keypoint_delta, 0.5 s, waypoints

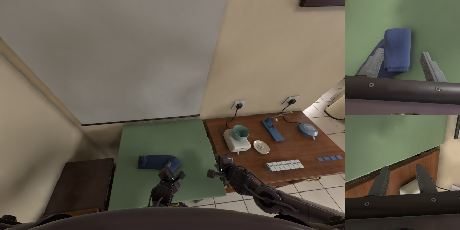R 228 647 237, -7 77 64, -9 -64 76, 45. L 4 717 210, 20 71 67, 57 47 -67, 64. Base. Head 0 50. Camera 1562, 0 76 65, 100 0 0

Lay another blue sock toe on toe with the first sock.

R500500501 L495532518499500500497500500 B500500500
